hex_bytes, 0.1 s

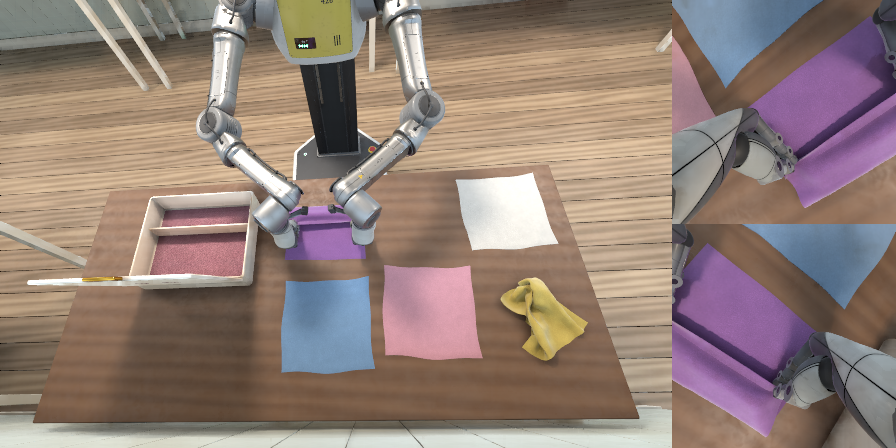R -223 975 476, 0 69 72, 1 72 -69, 0, tips 17 44 135, 24 55 136, 6 46 132, -11 52 131. L -12 973 478, -1 69 72, -1 -72 69, 0, tips 18 -45 134, 26 -52 135, 7 -53 136, -11 -52 131. Base. Camera 999, -8 89 44, 100 9 0

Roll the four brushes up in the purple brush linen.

8057F0802800800800FF97F97B181380883E81280682280680080C8007FC8117FE800800800FFF7FA8508128047CD80F7FE7DC8068007EF800800800800
